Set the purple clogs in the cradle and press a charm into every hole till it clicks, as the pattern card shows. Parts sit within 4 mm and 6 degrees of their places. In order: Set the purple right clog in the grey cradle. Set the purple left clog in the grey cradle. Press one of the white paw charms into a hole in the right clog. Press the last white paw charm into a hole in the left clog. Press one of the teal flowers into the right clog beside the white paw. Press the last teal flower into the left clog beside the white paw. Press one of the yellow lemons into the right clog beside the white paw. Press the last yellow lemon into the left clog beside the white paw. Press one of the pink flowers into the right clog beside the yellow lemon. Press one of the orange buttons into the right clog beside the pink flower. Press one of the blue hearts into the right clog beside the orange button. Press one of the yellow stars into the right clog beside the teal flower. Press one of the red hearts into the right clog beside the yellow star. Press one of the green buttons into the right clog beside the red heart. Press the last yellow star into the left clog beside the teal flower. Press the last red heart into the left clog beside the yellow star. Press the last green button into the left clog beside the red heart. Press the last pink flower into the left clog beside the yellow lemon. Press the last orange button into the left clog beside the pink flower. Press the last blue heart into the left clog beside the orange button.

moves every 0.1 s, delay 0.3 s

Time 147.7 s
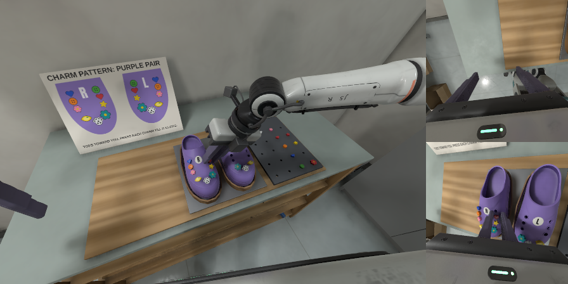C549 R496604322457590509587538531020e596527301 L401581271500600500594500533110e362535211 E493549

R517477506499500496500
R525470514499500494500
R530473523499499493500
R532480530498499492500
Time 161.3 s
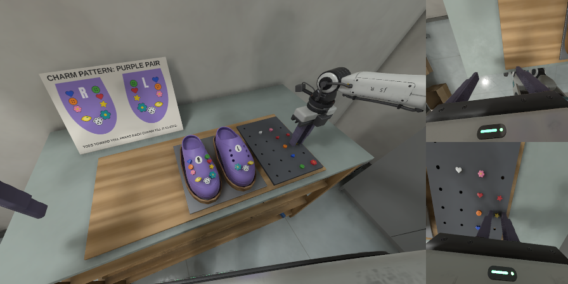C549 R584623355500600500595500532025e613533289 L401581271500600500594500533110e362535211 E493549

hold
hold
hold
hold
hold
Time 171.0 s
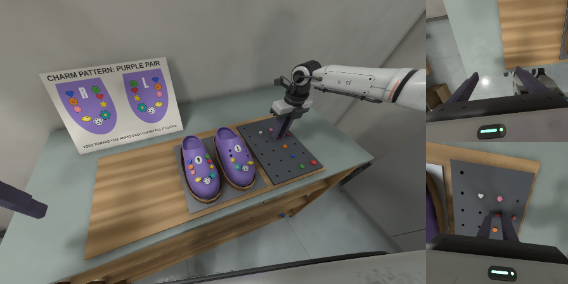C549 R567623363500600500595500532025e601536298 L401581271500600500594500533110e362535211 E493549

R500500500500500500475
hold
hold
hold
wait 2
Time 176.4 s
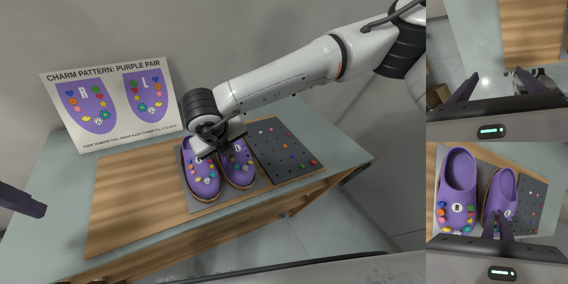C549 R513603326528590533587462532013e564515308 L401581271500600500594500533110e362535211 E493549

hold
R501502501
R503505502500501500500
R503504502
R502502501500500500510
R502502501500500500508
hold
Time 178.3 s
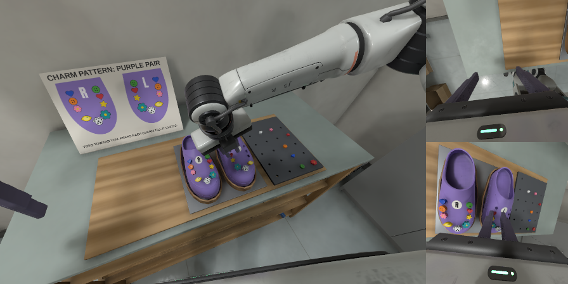C549 R515597325526592531588465532021e568513307 L401581271500600500594500533110e362535211 E493549

R547509502494501505500
R546513502494501505500e551512475
R546515503494501505500
R545516503494501504500
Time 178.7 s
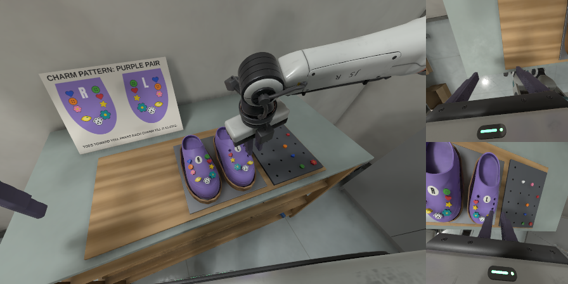C549 R533595325518596523591475533026e590513301 L401581271500600500594500533110e362535211 E493549

R545518503493501504500
R544519503494501505500
R543520504494501505500
R542522504494501504500
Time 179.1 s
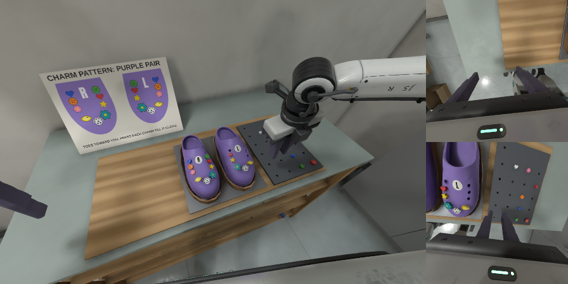C549 R553602326511598513593485534026e611520289 L401581271500600500594500533110e362535211 E493549

R538522504495501504500
R528520502496501503500
R518516501497501502500e504503494
R509510501
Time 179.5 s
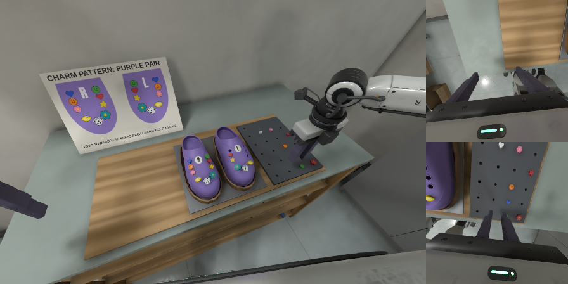C549 R574613328502600503594497533026e625529274 L401581271500600500594500533110e362535211 E493549

R503504501
R500502500500500500500
hold
hold
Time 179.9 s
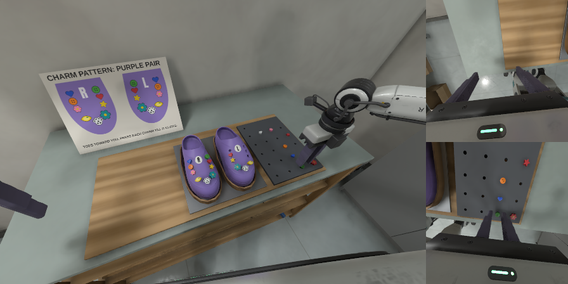C549 R579618328500600500595500532026e626530273 L401581271500600500594500533110e362535211 E493549

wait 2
R500505500
R501510500
R501512501
R501510501
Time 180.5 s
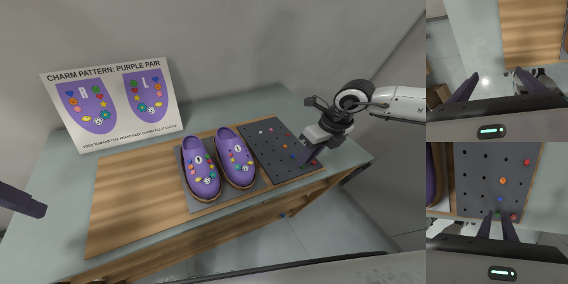C549 R579618328500600500595500532026e626531273 L401581271500600500594500533110e362535211 E493549

R501506501
R500502500
hold
R500500500500500500474
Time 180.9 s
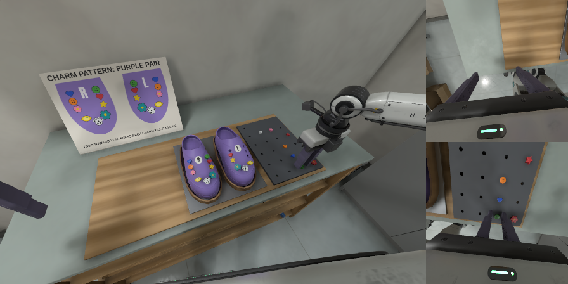C549 R579623328500600500595500532026e625532274 L401581271500600500594500533110e362535211 E493549

R500500500
hold
hold
hold
hold
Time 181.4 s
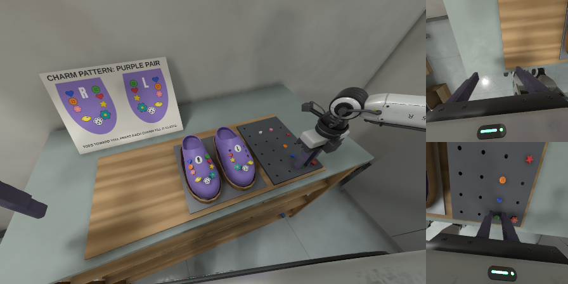C549 R579623328500600500595500532026e625532274 L401581271500600500594500533110e362535211 E493549

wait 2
R500492500
R498484500501500499509
R488475500503499497500
R477470499505499496500
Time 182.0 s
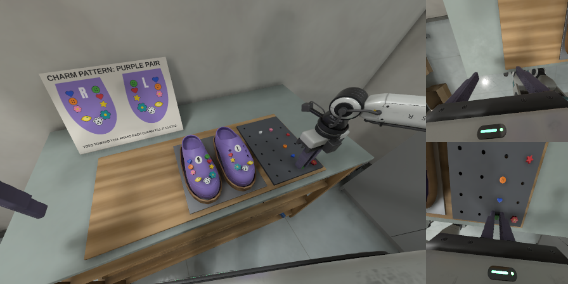C549 R579622328500600500595500532013e626531273 L401581271500600500594500533110e362535211 E493549

R466471499506499495500e487485517
R460474499506499494500e480482525
R457477498506499494500e474482529
R456480498506499494500e468482531
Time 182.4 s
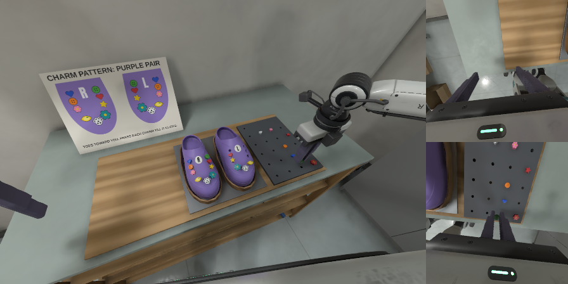C549 R570610328506600507594492533014e623527277 L401581271500600500594500533110e362535211 E493549

R455482499506499494500
R453484499506499495500
R453486499506499495500
R454487499506499494500
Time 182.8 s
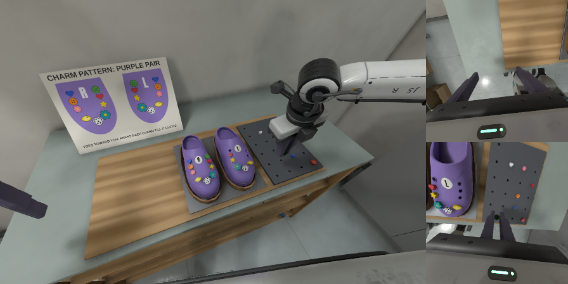C549 R550600327516597517592479533014e609519291 L401581271500600500594500533110e362535211 E493549

R453488499506499494500e443485522
R452490499506499495500e441486517
R454493501506499495500
R459497502505499495500
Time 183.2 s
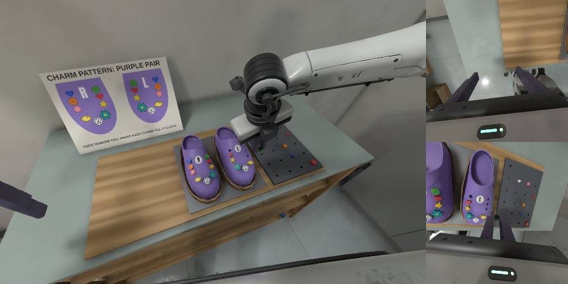C549 R529594327524593526589468532014e585512303 L401581271500600500594500533110e362535211 E493549

R471503504504499497500
R483508505503499498500
R494508504502499499500
R499504502
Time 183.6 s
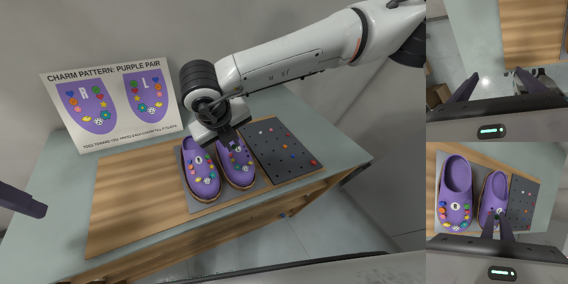C549 R512593328531589533586459530014e563511307 L401581271500600500594500533110e362535211 E493549

hold
hold
hold
hold
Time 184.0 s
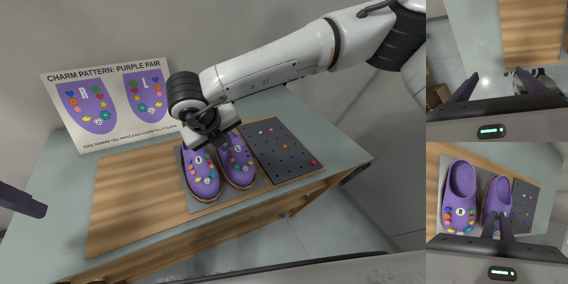C549 R510596329532588535585458530014e560512307 L401581271500600500594500533110e362535211 E493549

hold
R502506502500500500490
R503511504
R503513505
R504512504
R504510504
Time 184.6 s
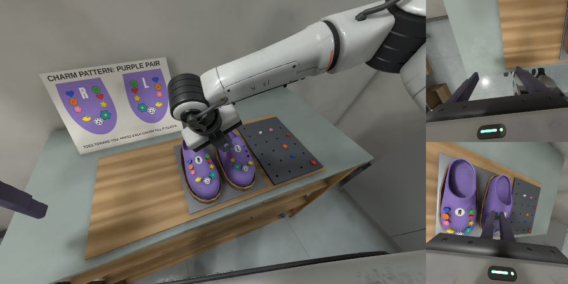C549 R511598330531588535585458530014e561514308 L401581271500600500594500533110e362535211 E493549

R503509503
R502506502
hold
hold
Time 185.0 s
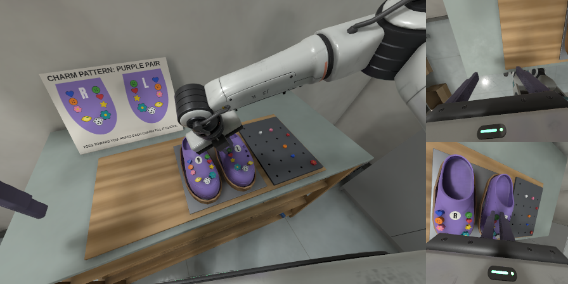C549 R512602331531588535585458530013e561516308 L401581271500600500594500533110e362535211 E493549

R502507502
R503510504
R504511504
R503509503
R501503501
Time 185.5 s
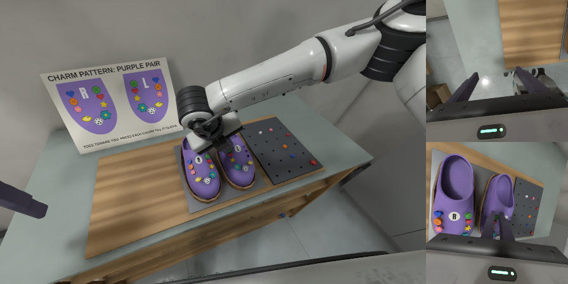C549 R512603332532588535585457530013e561517309 L401581271500600500594500533110e362535211 E493549

R498497499
R498495498
R499495498
hold
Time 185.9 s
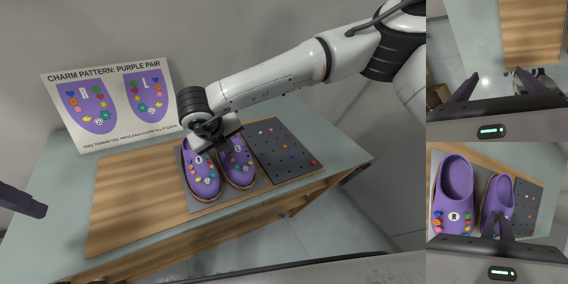C549 R512603331531588535585458530013e561516308 L401581271500600500594500533110e362535210 E493549

hold
hold
hold
hold
R501503502
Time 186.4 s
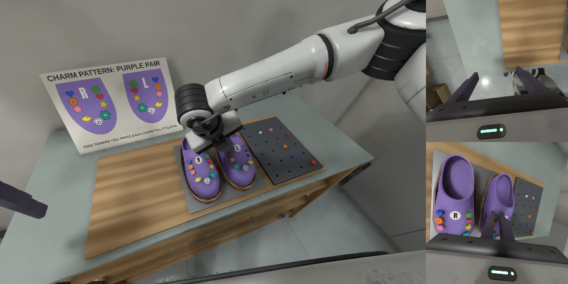C549 R512602331531588535585458530013e561516308 L401581271500600500594500533110e362535211 E493549

R503507504
R503505503
R502502502500500500510
R502502502500500500508
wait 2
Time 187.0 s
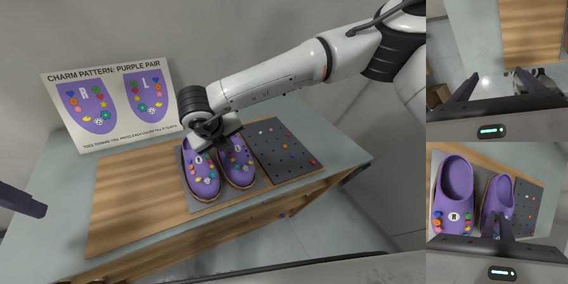C549 R512603332531588535585458530013e562517309 L401581271500600500594500533110e362535211 E493549

R502503501
hold
hold
R500495499500501500500
R498487497499502501504
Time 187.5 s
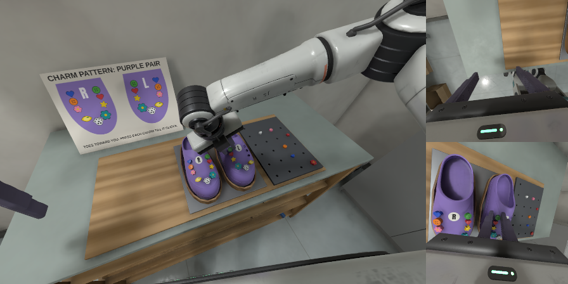C549 R512603332531588535585458531021e562517309 L401581271500600500594500533110e362535211 E493549

R499475497498504503500
R503468500498506506500
R514472510497507507500
R525483520497507507500
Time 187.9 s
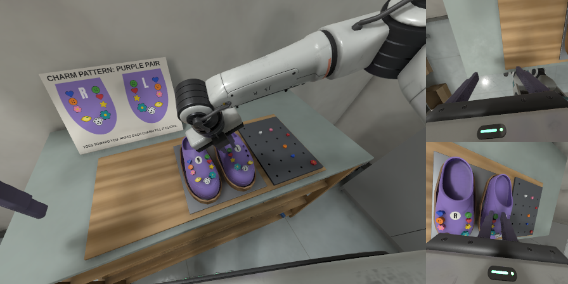C549 R512599331531589534587459529021e562515308 L401581271500600500594500533110e362535210 E493549

R532494526497508507500e537502493
R535503529496509507500e535507493
R535509530496509507500e530511494
R534514530496508507500
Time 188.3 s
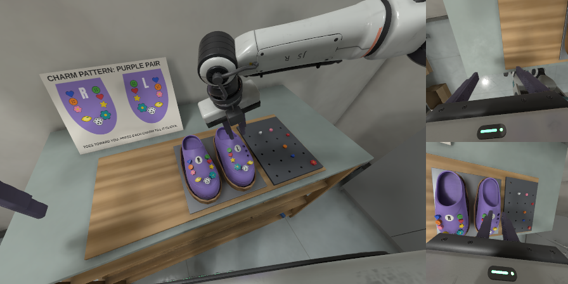C549 R521588338523594526594471519025e578512305 L401581271500600500594500533110e362535211 E493549

R534516529496508506500
R534517528496509506500
R532519528497509506500
R532521528497509506500
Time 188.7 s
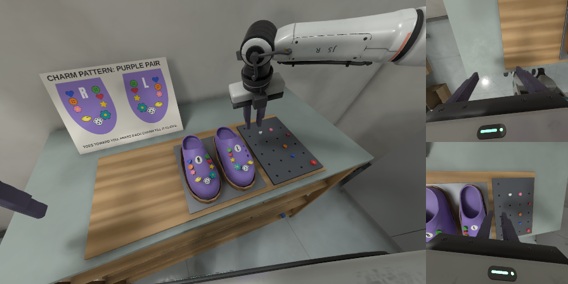C549 R535593350517597518598481510025e588516303 L401581271500600500594500533110e362535211 E493549

R531523528496509506500
R530524527496509506500
R528526525496509505500
R525526522496508504500
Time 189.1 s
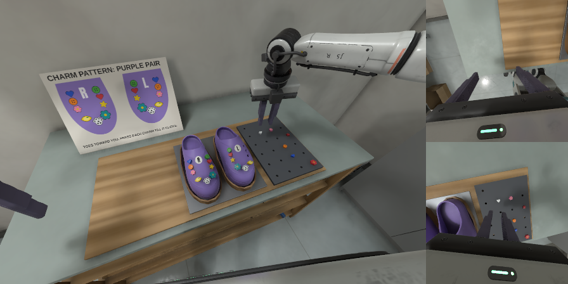C549 R552603364508599508600492495025e595525302 L401581271500600500594500533110e362535211 E493549

R517524516497506504500
R510520510498505503500
R504512504
R501505501
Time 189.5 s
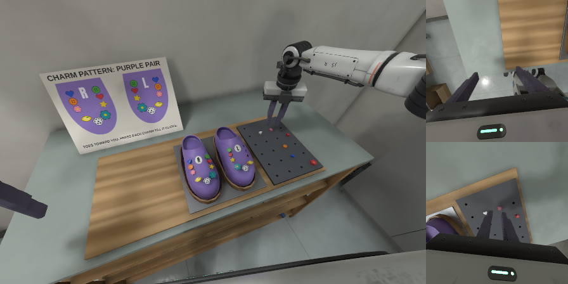C549 R562614373501600501599499483025e591534304 L401581271500600500594500533110e362535211 E493549

R500502500
hold
hold
hold
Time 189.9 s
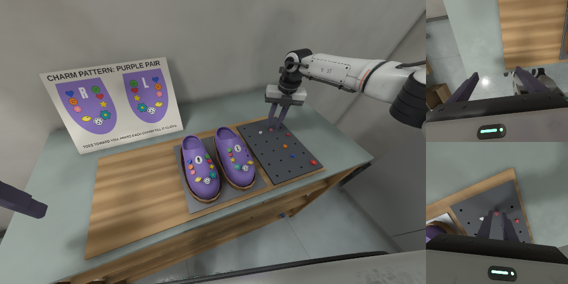C549 R563618374500600500598500481025e589536305 L401581271500600500594500533110e362535211 E493549

hold
R500505500
R499510500
R499512500
R499510500
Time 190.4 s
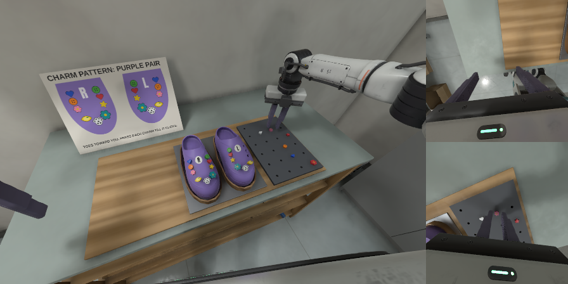C549 R563618374500600500598500481025e589536305 L401581271500600500594500533110e362535211 E493549

R499506500
hold
R500500500
R500500500500500500475
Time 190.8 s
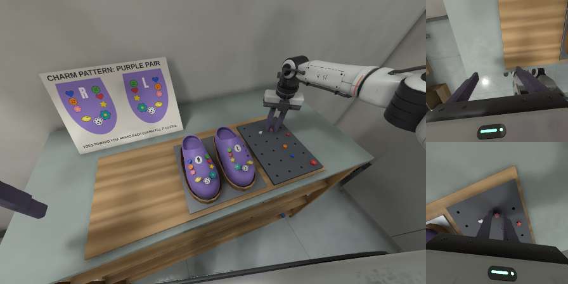C549 R563623374500600500598500481025e589539305 L401581271500600500594500533110e362535211 E493549

hold
hold
hold
hold
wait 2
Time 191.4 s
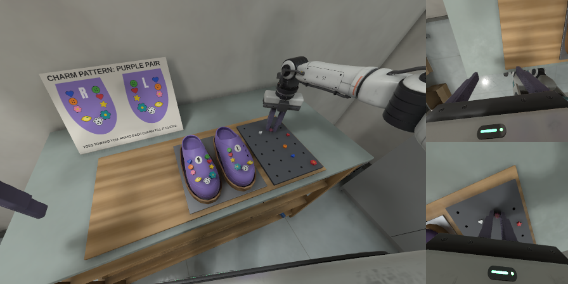C549 R563623374500600500598500481013e588539305 L401581271500600500594500533110e362535211 E493549

hold
R500493499
R498485497500500501509
R492479487501500504500
R485476475502501507500
R480476465503501509500
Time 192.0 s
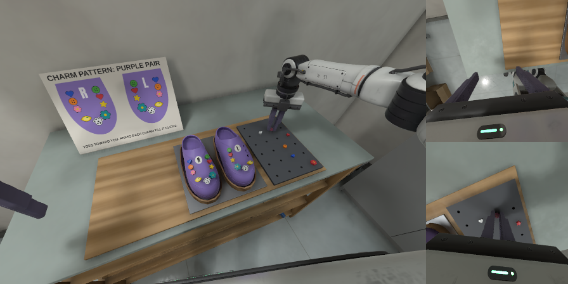C549 R563620374499600500598501481013e590537305 L401581271500600500594500533110e362535211 E493549

R477477459503501510500e538487475
R474478457502501511500e534490474
R474480457502501511500e529495475
R474482457502501511500e526498475
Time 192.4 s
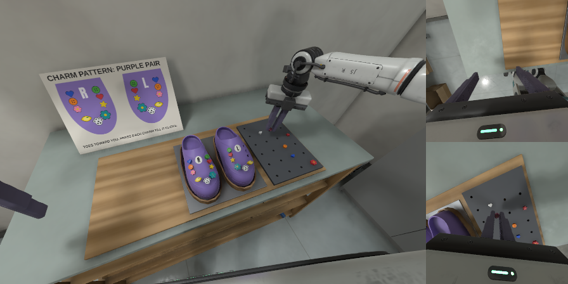C549 R555610360488599506597513480013e606532295 L401581271500600500594500533110e362535211 E493549

R473483456502501511500e524500475
R473484457503501511500e521500476
R473487459503500510500
R477492466501500508500
